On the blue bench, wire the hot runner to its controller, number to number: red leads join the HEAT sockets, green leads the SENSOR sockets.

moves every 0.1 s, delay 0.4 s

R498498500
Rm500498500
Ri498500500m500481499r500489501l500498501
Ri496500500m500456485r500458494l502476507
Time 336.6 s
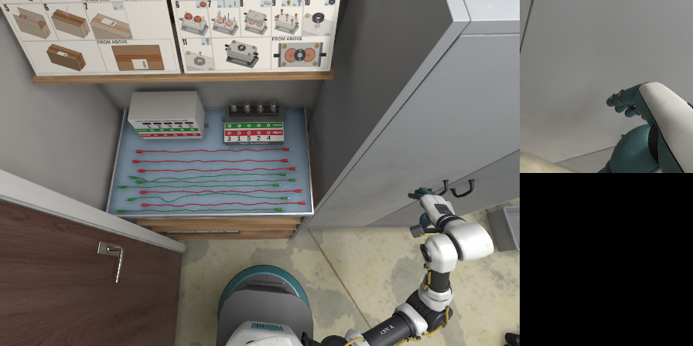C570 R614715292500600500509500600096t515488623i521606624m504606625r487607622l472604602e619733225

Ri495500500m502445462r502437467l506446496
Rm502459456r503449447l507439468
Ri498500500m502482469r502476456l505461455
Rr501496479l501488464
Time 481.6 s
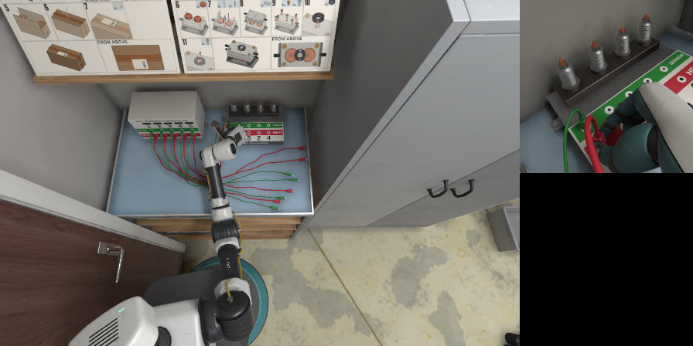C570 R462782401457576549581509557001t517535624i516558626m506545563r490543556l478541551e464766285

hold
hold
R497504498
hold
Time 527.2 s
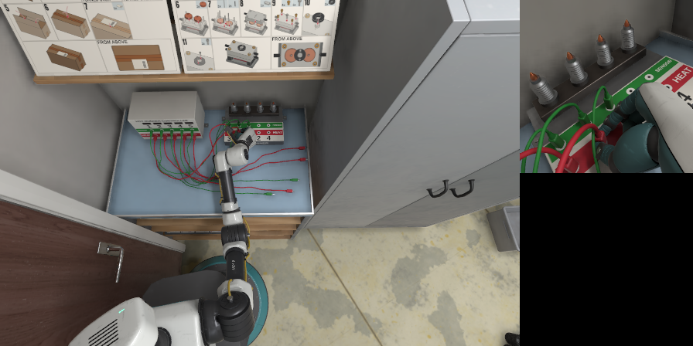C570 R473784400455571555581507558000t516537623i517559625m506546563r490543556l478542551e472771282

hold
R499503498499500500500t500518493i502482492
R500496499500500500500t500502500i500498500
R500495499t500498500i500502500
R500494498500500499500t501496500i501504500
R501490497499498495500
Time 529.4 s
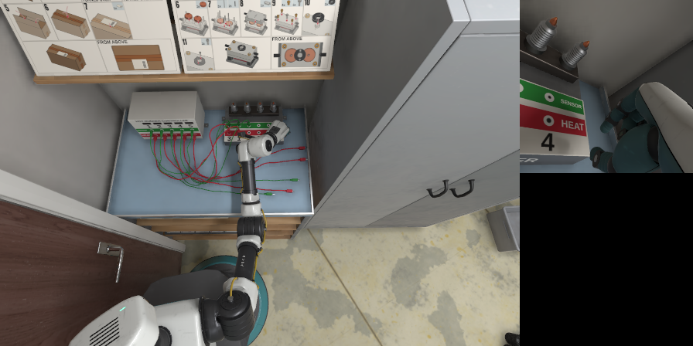C570 R519776392529594516538474589009t516530624i516565625m506542572r490540566l478540558e487764288

R519508493483492478500
R510506495486494483500
R503504496490496489500
hold
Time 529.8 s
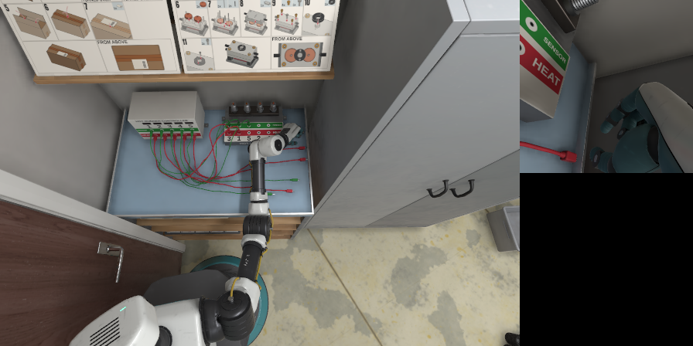C570 R537779389557582501520485597009t516530624i516565625m506543574r490540566l479540559e493762288

R499499498499499498500
hold
hold
hold
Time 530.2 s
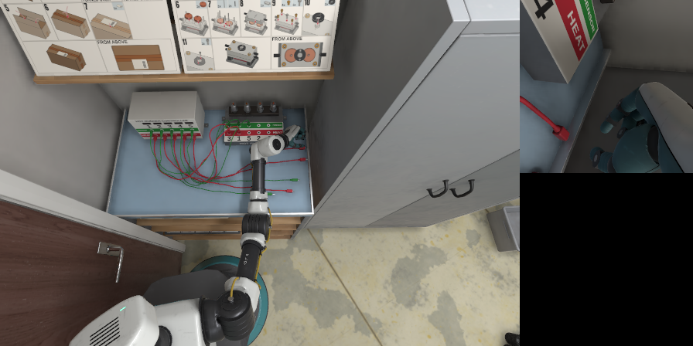C570 R542782387573568492511500599010t516530624i516565625m506543574r490540566l479540559e492761290

hold
hold
R499497498
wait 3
R500509498500502500500
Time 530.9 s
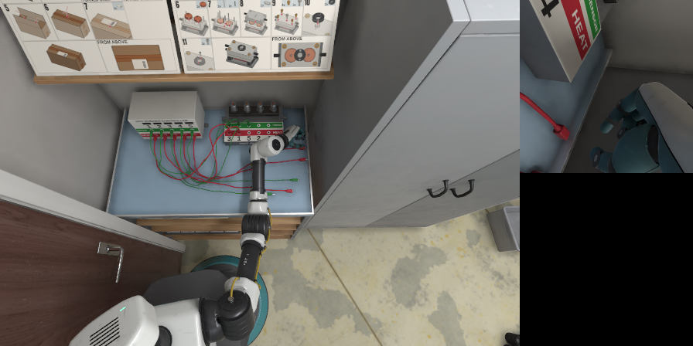C570 R542782387574567492510500599010t516530624i516565625m506543574r490540566l479540559e492761289

R500521498500503500500
R500530498
R500529499
R500522498
R500512498
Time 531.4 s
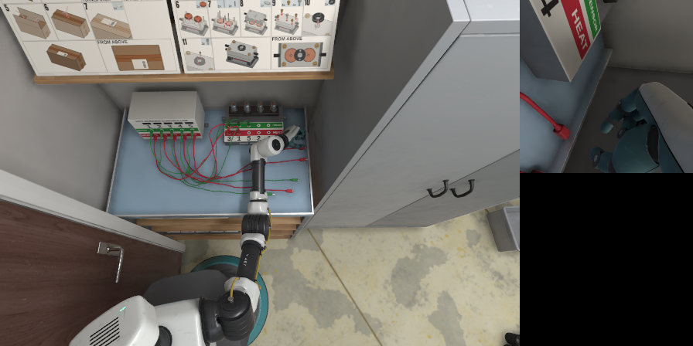C570 R542783387574567492511500599010t516530624i516565625m506543574r490540566l479540559e492761289

R499504498
hold
Rt500502500i500498500
Rt501506499i501494499m500500498r500500498l500500499
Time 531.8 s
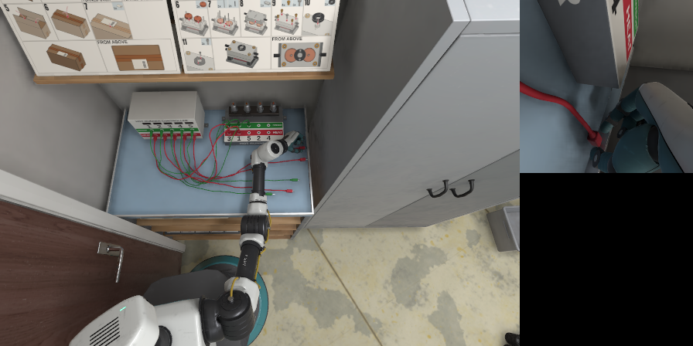C570 R542795386573567490513500599010t516530624i516565625m506543574r490540566l479540559e491762289

Rt501509498i501491498m500500497r500500497l500500497
Rt502516495i503483494m500500497
Rt503524490i505475489m500500497r500500497
Rt504528487i506471486m500500497r500500497l501501498
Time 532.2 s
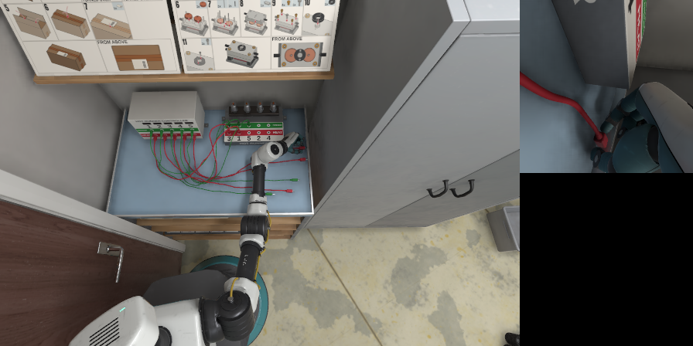C570 R542796386574567490513500599009t515530624i515565625m506543574r490540566l479540559e491762289

Rm500500497l501501498
R500495497501501501500m500500497r500500497l500501498
R500490494504503505500m500500497l500500498
R497481491509505510500t503525489i505475488m500500497r500501497l500500498
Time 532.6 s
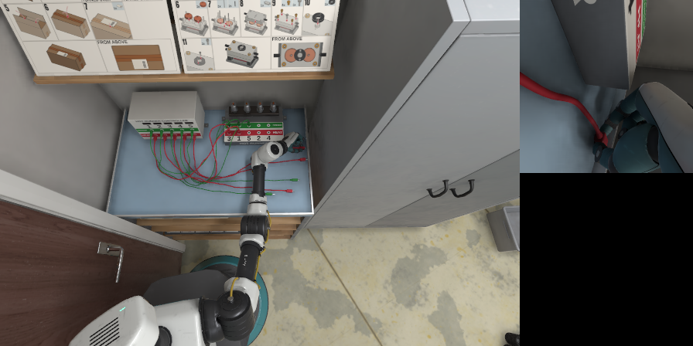C570 R542796386574567491513500599000t515536622i516559624m506543571r490540563l479540556e491762289

R492472489513507515500t502517494i504482493m500500497r500501497l500501498
R484468490516508518500t501510497i502489496m500500497l500501498
R477468494517509520500i501488496m500501498r500501498
R470472499516509521500t501510497
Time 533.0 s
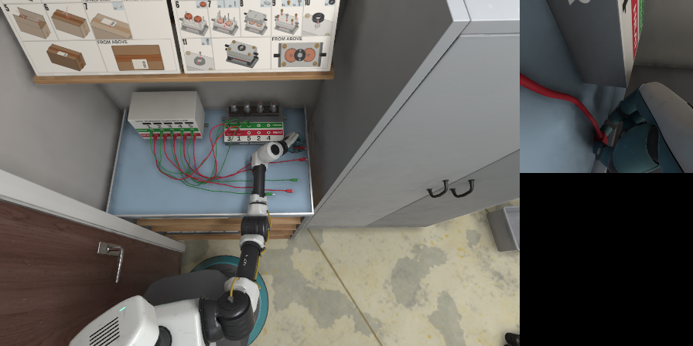C570 R542795386572569491515498599000t516537622i516559624m507544567r490540560l479541554e491763288

R463473503516509522500m500501499r499502499
R459477506515509522500t502512496i502486495
R455479509514510522500
R454482511514510523500
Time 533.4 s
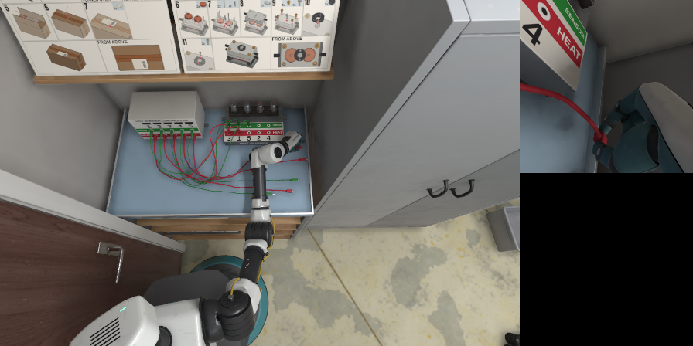C570 R536785383553585501527482595000t515536623i517559625m507544563r490541557l478542551e495768283

R453485513513509523500
R454489514513509524500
R456492514512509524500
R459497514512509525500
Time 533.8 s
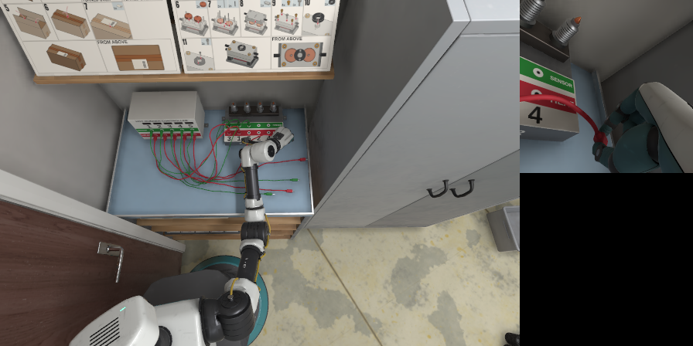C570 R519776386526595515546474585001t516536623i516559624m507545562r490543556l478542551e490768284

R464500513511508525500
R470504512510508525500
R478507510509508525500
R486510507508507522500
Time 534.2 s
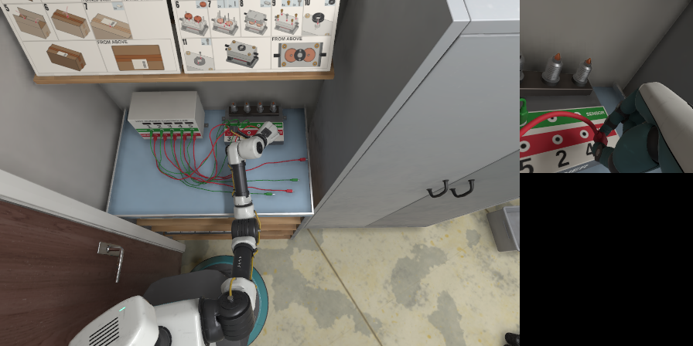C570 R500772393497595532565478573001t516536623i516559624m507545562r490543556l478542551e481766287

R494508504506505517500
R499505501503503510500
hold
R499499498500500501500
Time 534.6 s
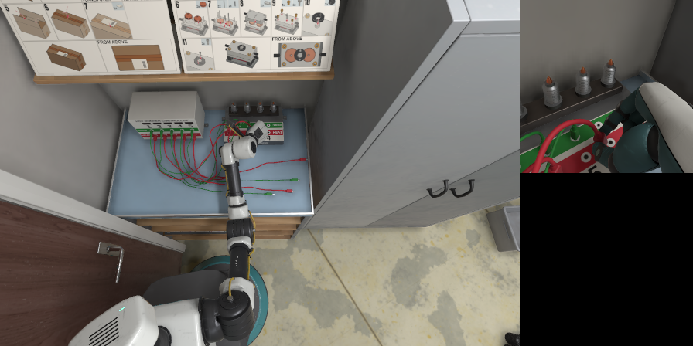C570 R486774399470583546578493563001t516536623i516559624m507545562r490543556l478542551e477767286

hold
hold
hold
hold
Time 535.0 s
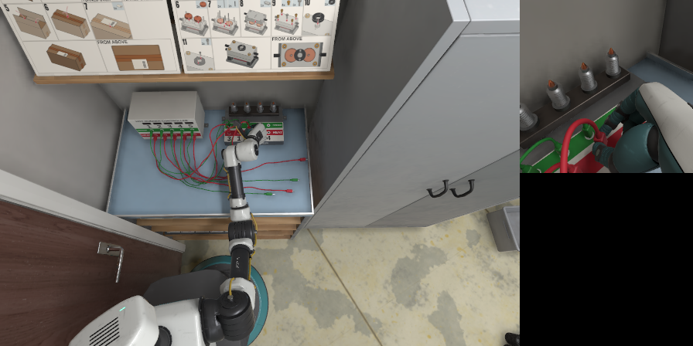C570 R484777401459574553581504558001t516536623i516559624m507545562r490543556l478542551e479769285

hold
hold
hold
R499504499501501502500
